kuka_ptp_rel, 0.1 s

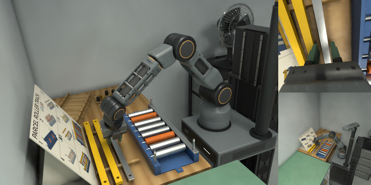R joints -8 33 93 -26 60 -68, 550 -5 41, 0 -38 -93, -100 0 0, 33. Torso joints 398. Base. Camera 691 813 616, -28 -86 -42, -94 34 -8

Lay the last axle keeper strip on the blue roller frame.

PTP_REL {A1 -0.07, A2 0.14, A3 -0.17, A4 0.01, A5 0.04, A6 0.05}
